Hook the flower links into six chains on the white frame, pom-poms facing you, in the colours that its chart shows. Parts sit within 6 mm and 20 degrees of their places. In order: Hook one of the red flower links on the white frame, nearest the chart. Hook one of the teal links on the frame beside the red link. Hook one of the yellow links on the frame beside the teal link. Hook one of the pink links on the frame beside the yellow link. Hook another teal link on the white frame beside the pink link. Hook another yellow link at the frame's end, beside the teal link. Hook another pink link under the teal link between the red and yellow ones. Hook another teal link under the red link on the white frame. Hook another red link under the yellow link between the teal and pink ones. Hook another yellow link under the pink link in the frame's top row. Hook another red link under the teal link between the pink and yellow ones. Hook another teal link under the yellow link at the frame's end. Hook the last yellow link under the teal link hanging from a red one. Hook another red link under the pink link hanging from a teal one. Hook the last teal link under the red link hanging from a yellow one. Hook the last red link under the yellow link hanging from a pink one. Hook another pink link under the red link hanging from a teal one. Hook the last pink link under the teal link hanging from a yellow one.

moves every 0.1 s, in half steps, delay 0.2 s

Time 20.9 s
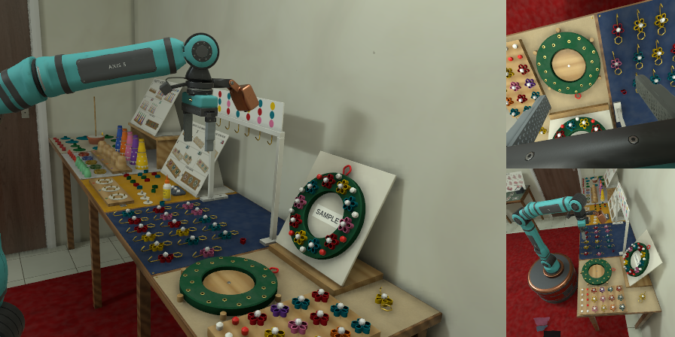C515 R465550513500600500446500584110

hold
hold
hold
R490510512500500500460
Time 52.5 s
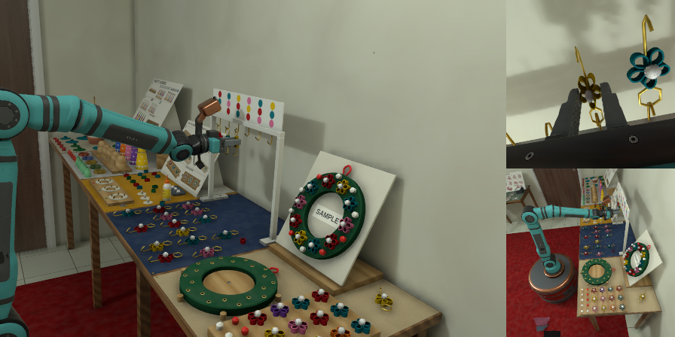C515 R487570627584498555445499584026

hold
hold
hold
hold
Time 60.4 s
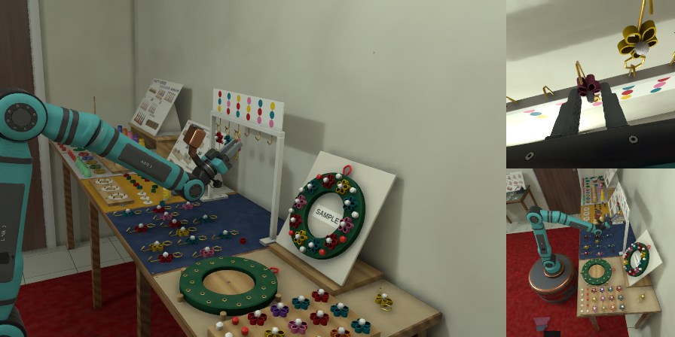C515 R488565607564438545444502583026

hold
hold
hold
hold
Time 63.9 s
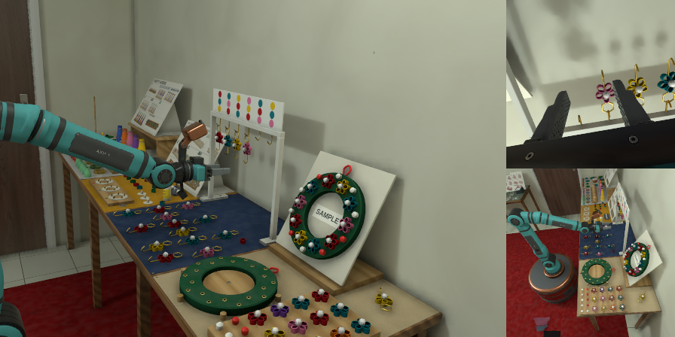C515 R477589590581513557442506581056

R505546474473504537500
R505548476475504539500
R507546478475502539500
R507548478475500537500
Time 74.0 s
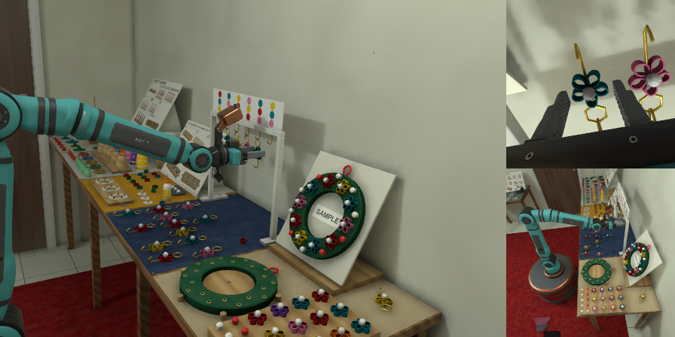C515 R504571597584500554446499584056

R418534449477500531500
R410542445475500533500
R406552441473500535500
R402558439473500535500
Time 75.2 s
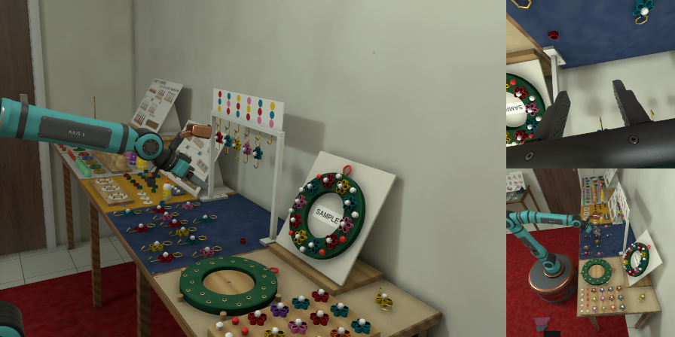C515 R456598567562568539443504582056

R427566456475498535500
R433566460475498537500
R443562464477498537500
R451562468477498537500
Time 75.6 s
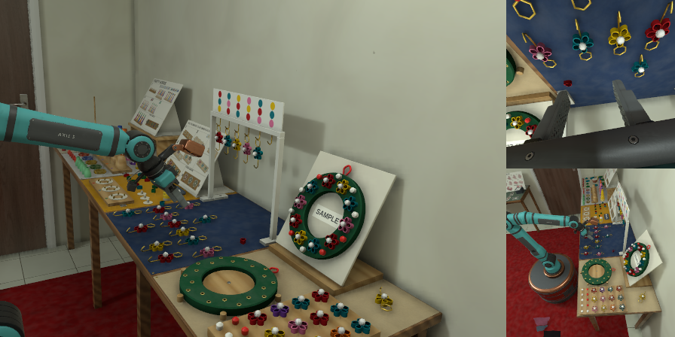C515 R442610557544585527441505581056

R459560475477498537500
R465558479477498537500
R473556483477498535500
R478556487479498533500
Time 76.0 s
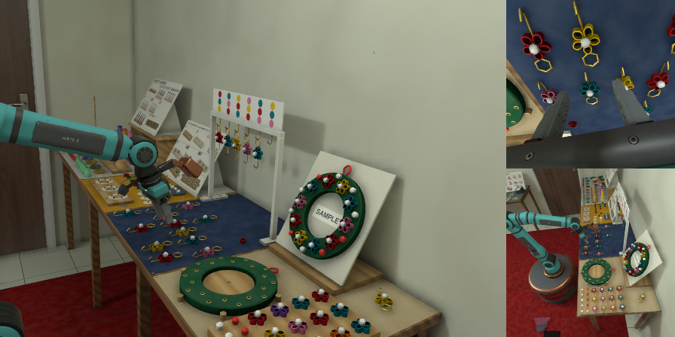C515 R432623551519597512439502579056

R486550492483498527500
R492538496489500520500
R496522498
hold
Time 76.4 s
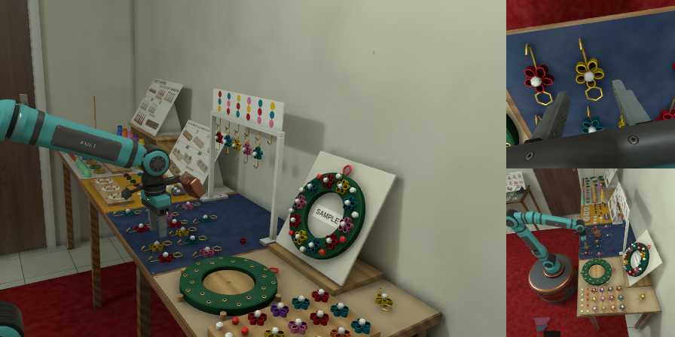C515 R429631549503600501438501578056

hold
R500502500
hold
hold
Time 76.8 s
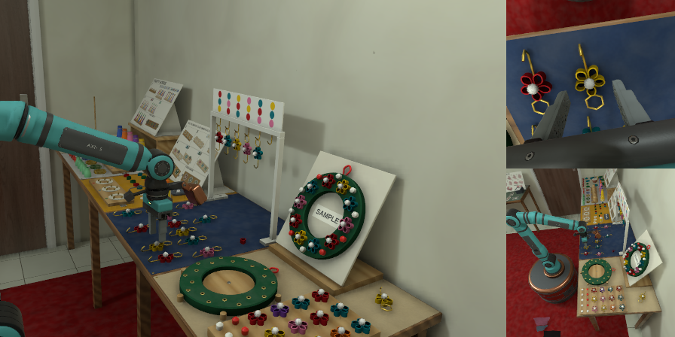C515 R429633549500600500438500579056

hold
hold
R500502500
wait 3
R498518498500498500500
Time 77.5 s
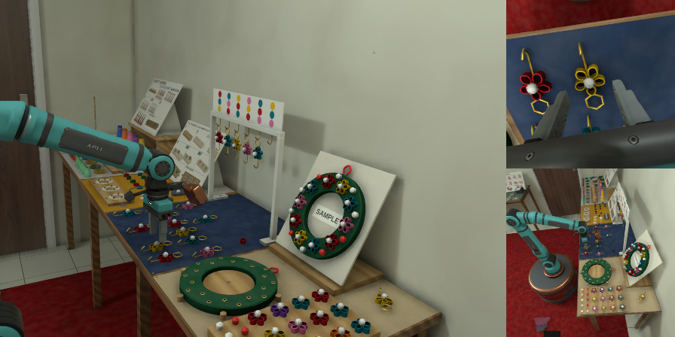C515 R430633550500600500438500579056

R500534498
R500544498
R498540498
R498528498
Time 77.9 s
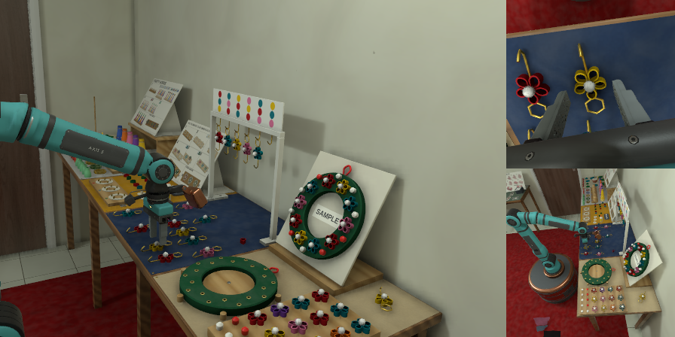C515 R430638549500600500437500578056

R498516500500500500500
hold
R498504500
R498502498500500500466
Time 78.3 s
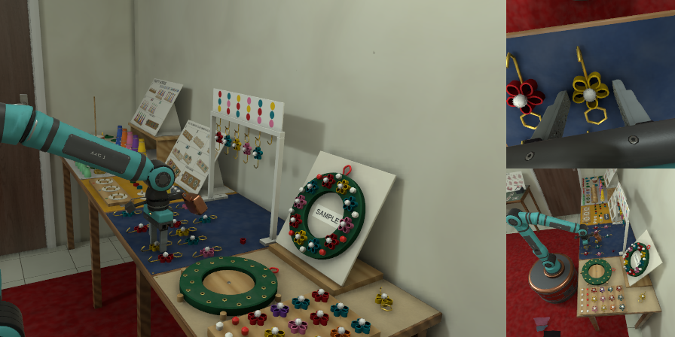C515 R430642549500600500437500578056

hold
hold
hold
hold
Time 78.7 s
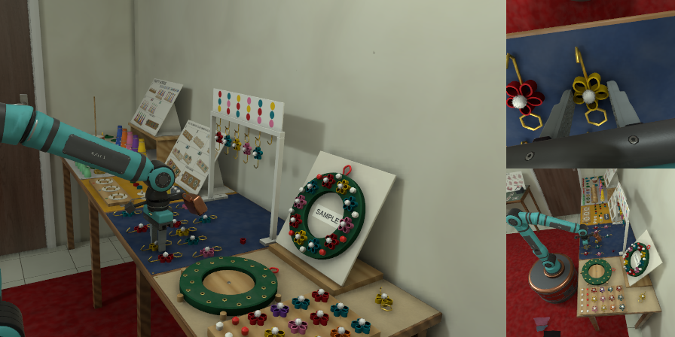C515 R430642549500600500437500578039

hold
hold
hold
hold
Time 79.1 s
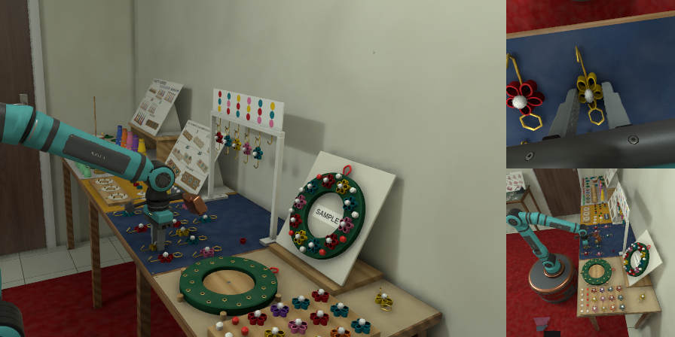C515 R430642549500600500437500578027

hold
R500488500502500496500
R504474502504500488500
R510454504511502478500
R516444507515502470500
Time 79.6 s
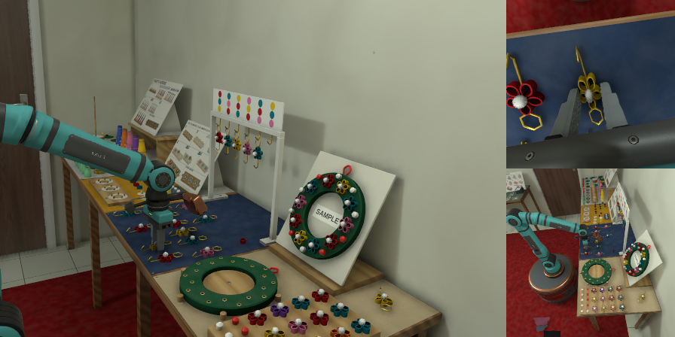C515 R430641549501600501437500578026

R524438509517504465500
R534436511519504461500
R542434513519506461500
R550432516519506461500
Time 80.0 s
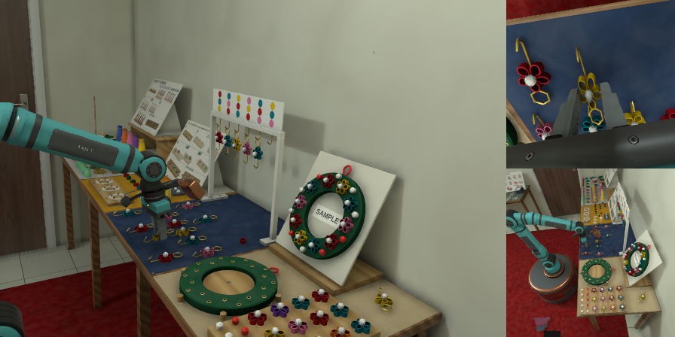C515 R434629551523597511440505580026

R557430520519506461500
R563428522521506461500
R569426522521506461500
R573424522523506461500
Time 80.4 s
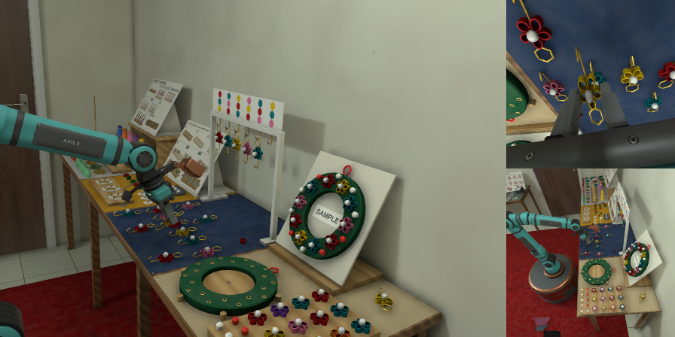C515 R443617554543588520444509582026

R579424525523506463500
R585422527523504463500
R589420527523504463500
R591420527523504461500
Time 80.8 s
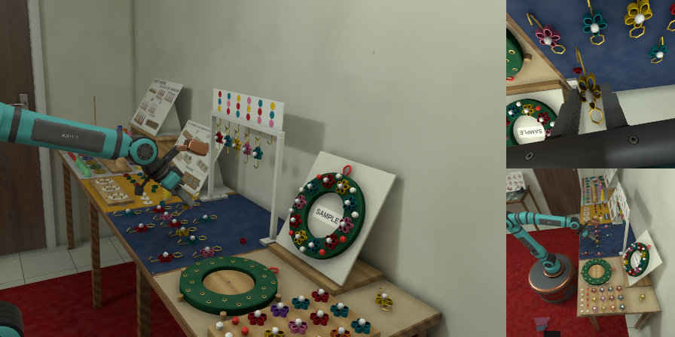C515 R459601560565569531450508586026

R595418529525502461500
R597420531525500461500
R599422531525500463500
R599426531525498463500
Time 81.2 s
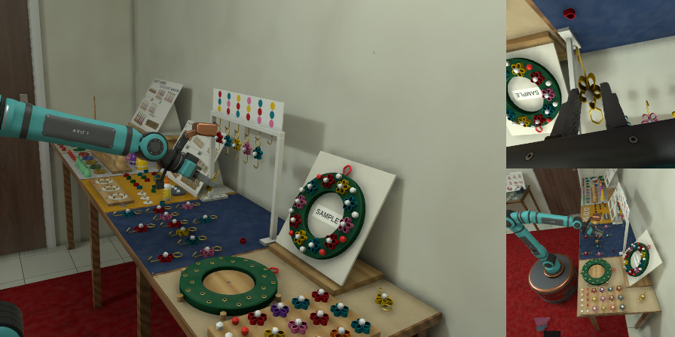C515 R474588565578549538453507588026

R599430533525496463500
R599436535525494465500
R595446537527490467500
R587460537525488469500
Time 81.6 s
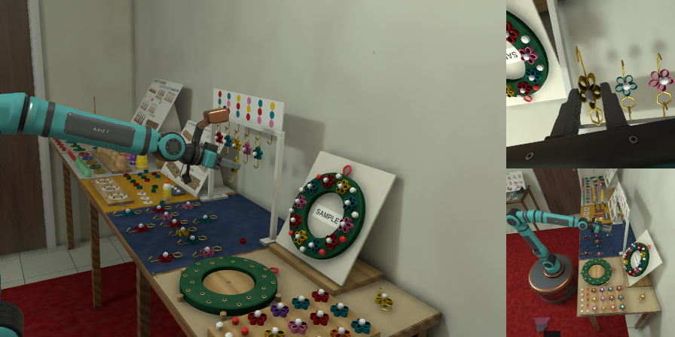C515 R495572572586521546452503588026

R567476530519490475500
R547488524513494482500
R524496513
R510500506504498496500
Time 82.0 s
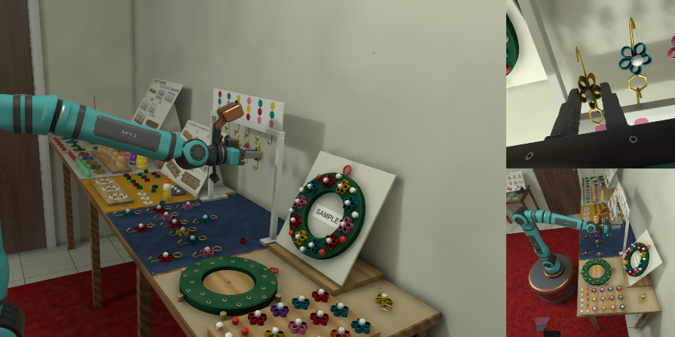C515 R508567578585502553447500585026

R500500500
hold
hold
R508500506
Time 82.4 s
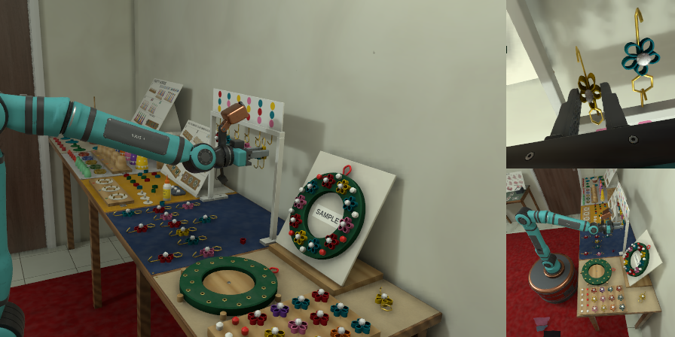C515 R510566579584498554446499584026

R518500513
R523506517
R520512515
R514518508
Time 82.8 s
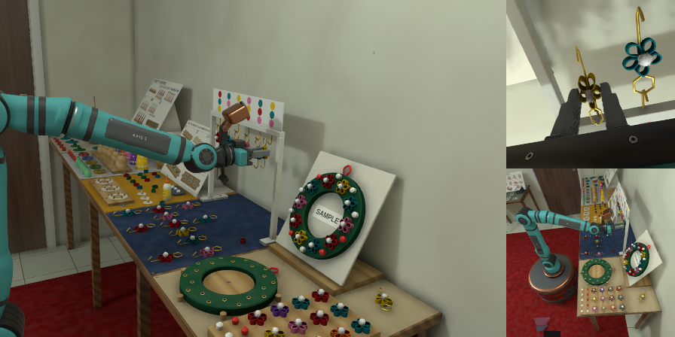C515 R512566581584498554446499584026

R508520504
R502518502
R498514502500500500530
R498508500
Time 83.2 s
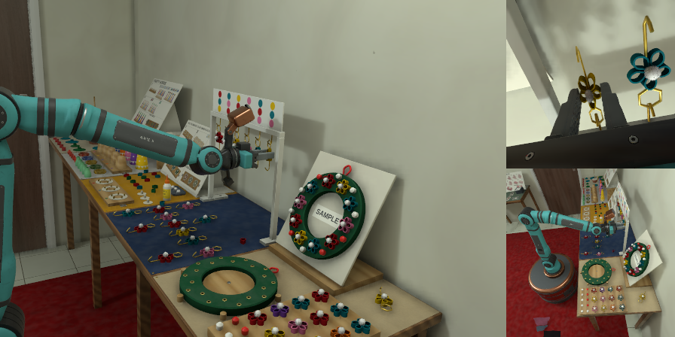C515 R515569583584498554446499584026

hold
hold
hold
hold
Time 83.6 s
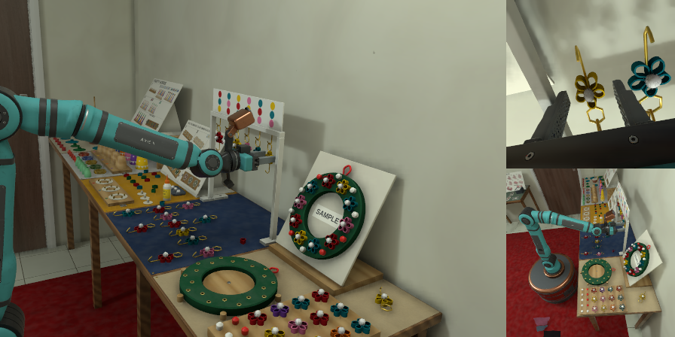C515 R515571583584498554446499584056

hold
hold
R496500500
hold
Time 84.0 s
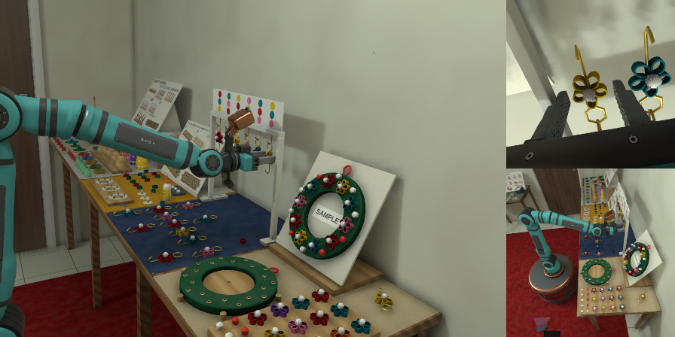C515 R515571583584498554446499584056

hold
hold
R484500491
R467502483498502502500
R437506472498502508500
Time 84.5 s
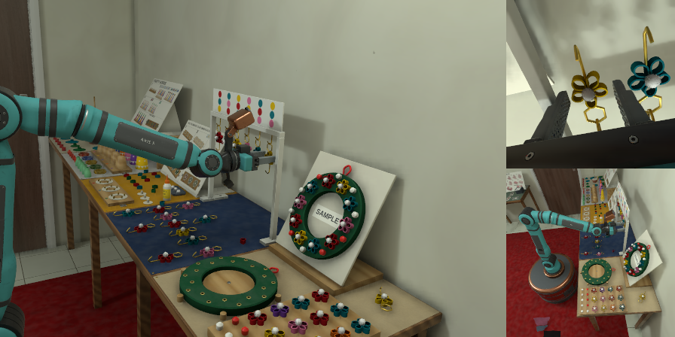C515 R514571583584499554446499584056

R413514471496502514500
R396532485493502524500
R394546507491500530500
R401560535491498534500
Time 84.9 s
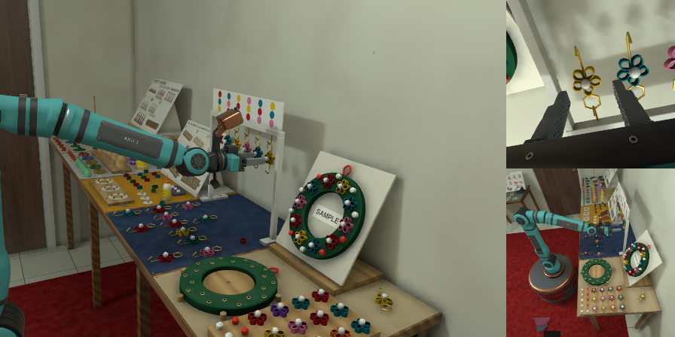C515 R497574578585509552448496585056

R410568555489494536500
R420574571487494536500
R425572580485492534500
R427572588485492532500
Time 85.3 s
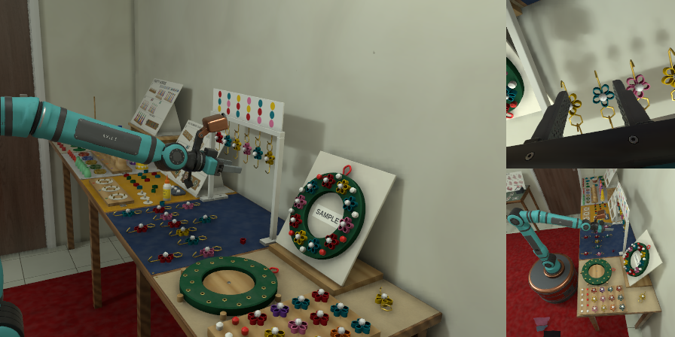C515 R483585586580528553447491584056

R427570592483492529500
R427568594483492527500
R427568592483492527500
R427566590483492525500
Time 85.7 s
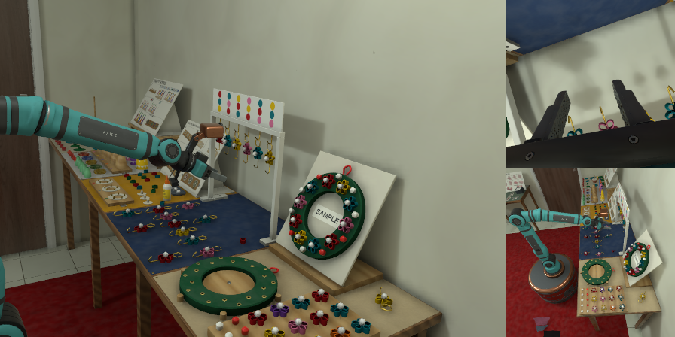C515 R470598602570548552445490583056

R427566588481492525500
R427564588479492523500
R429564586479494525500
R431564584477496523500
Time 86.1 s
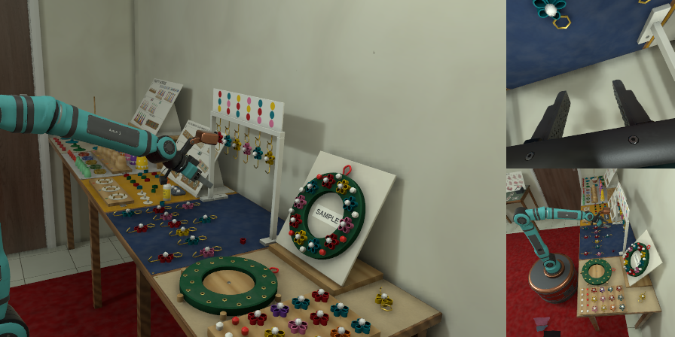C515 R457610618559565548443491582056

R433566582475496523500
R439570578473498523500
R450572570473502521500
R468562549479502515500
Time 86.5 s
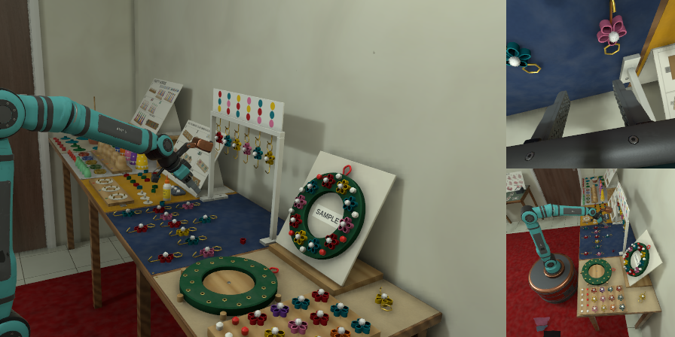C515 R443624635546581535442497582056

R485546528488502510500
R494524510
hold
hold
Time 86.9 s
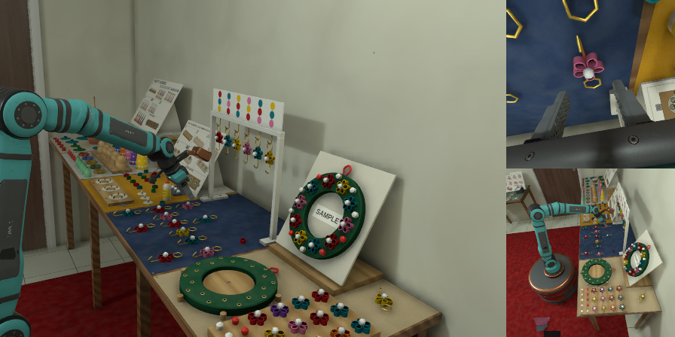C515 R440632641542586528444501583056

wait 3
R502500496
hold
R502500496
hold
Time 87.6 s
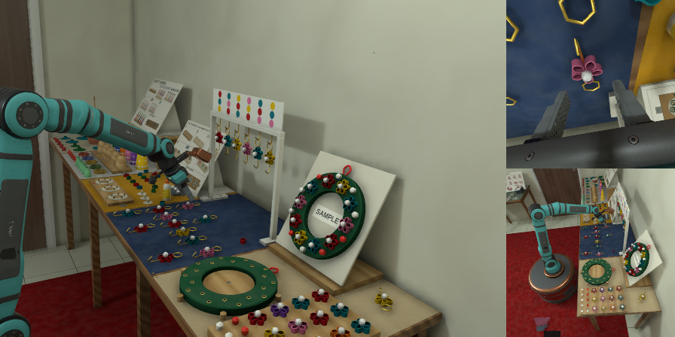C515 R440632641542586528444500583056

hold
R504518500500500502500
R508534502
R510544504
R508538504
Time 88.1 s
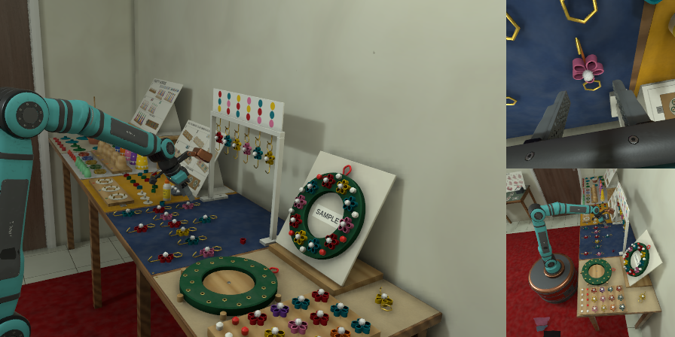C515 R441635641541587528444500583056

R504528502
R502518500
R500508498
R500502498
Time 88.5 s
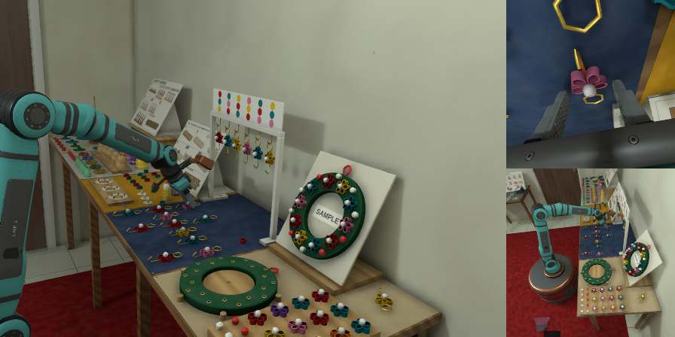C515 R442640642541587528444500583056

hold
R500500498500500500466
hold
hold
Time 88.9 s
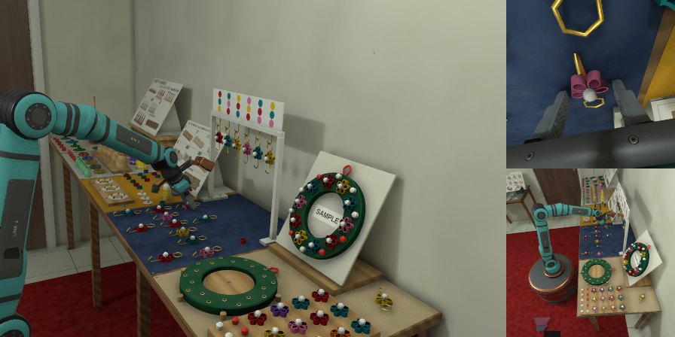C515 R442641642541587528444500583053

hold
hold
hold
hold
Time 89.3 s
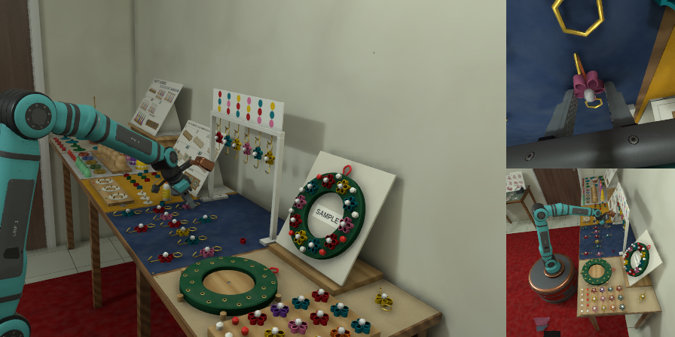C515 R442641642541587528444500583031

hold
hold
hold
R498486496506498498500
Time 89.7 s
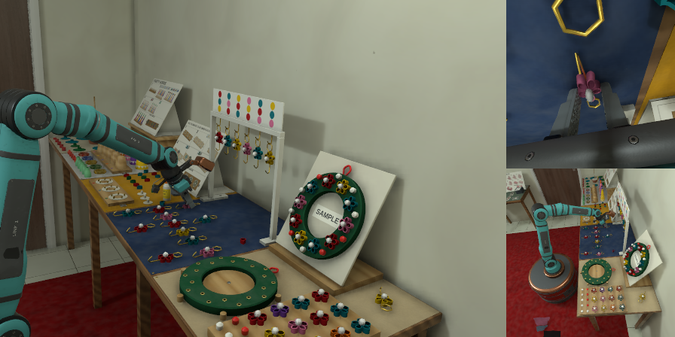C515 R442641642541587528444500583026

R498474494512496494500
R502458488522492491500
R508452486530488487500
R517446483537486483500
R525444481539488479500
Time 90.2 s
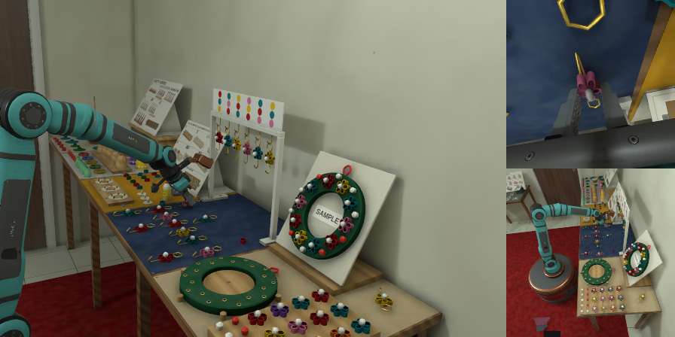C515 R443634641543581540440493579026

R529444481539490475500
R531444483539492473500
R533444485537494471500
R532442487535496469500
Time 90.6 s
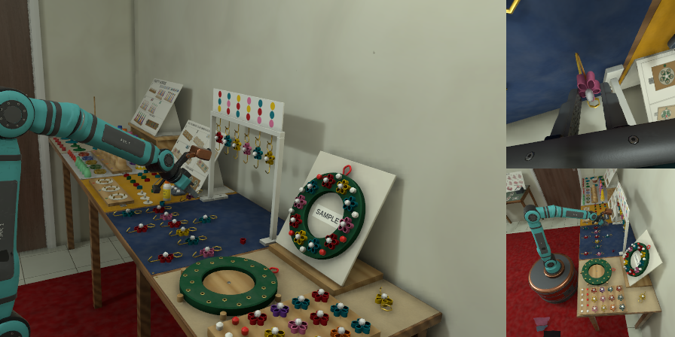C515 R448624638550561561432484572026

R532444489533498469500
R530444491531500467500
R530446491529502465500
R528446493529504463500
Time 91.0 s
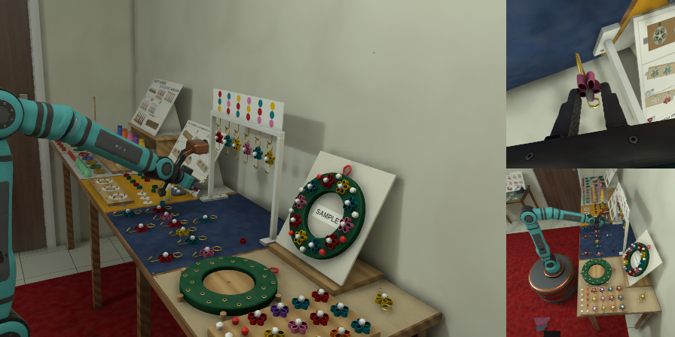C515 R453614636557539572428482567026

R526450495527506463500
R524450497527508463500
R522452497525510463500
R520454499525512463500
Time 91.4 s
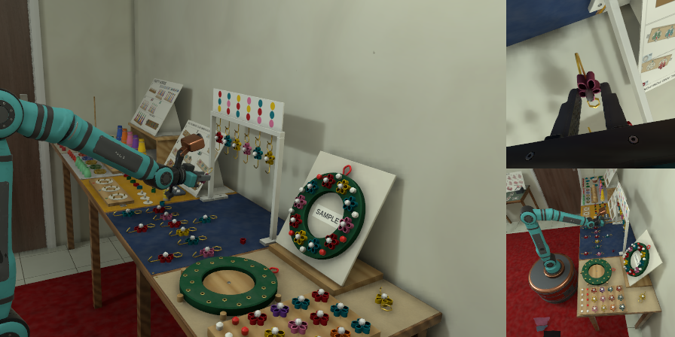C515 R459603635566508575426488566026

R520458499523514463500
R520462501521516463500
R520466501519518463500
R522470505519520463500
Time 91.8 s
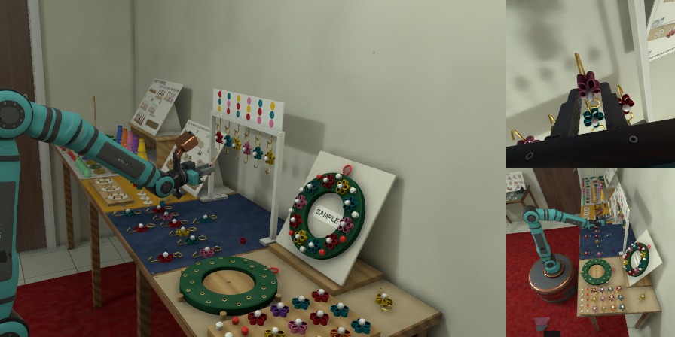C515 R463595635570484569429493570026

R524476507519522465500
R524482509517522469500
R524488511513520474500
R522494511509514482500
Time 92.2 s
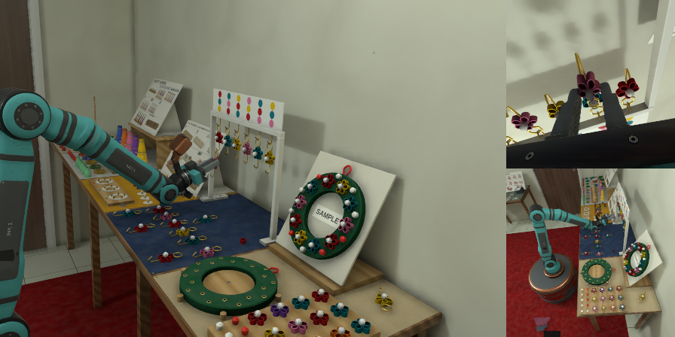C515 R467590636572460556438500579026

R514496506506508490500
R506500502
hold
hold
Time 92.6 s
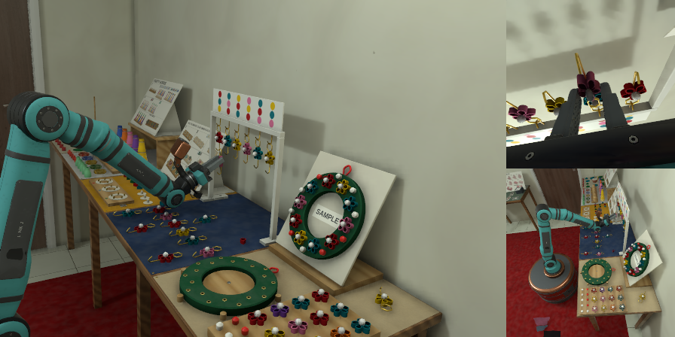C515 R471589638572450548445501584026

hold
R510500506
R522502513
R528506515
R524512511
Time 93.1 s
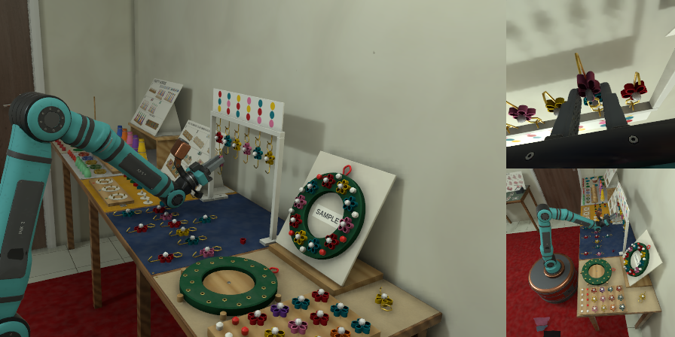C515 R472589638572450548445501584026

R514516506
R508520504
R502518500
R500514498500500500530
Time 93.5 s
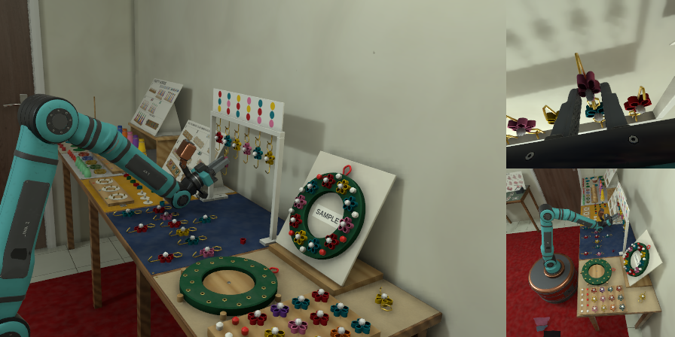C515 R476591641572450548445501584026

hold
hold
hold
hold
